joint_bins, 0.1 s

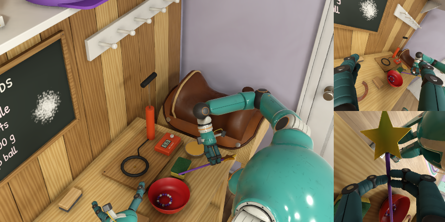R joints 60 67 -40 117 109 -94 -80, 323 -182 94, -45 31 -84, -64 55 55, 3, tips 0 -11 129, 12 9 130, -12 9 130. L joints 21 58 51 120 -66 76 -87, 412 339 387, 62 -75 -21, -66 -65 38, 126, tips 0 75 145, 12 -74 147, -12 -74 147. Torso joints 434. Camera -69 897 1290, 39 -68 -63, -87 -50 0

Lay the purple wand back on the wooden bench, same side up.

129 129 127 130 121 125 118 0 128 128 128 128 128 128 128 128 128 128 128 128 128 128 128 128 255 128 128 128 128 128 128 128 128 128 128
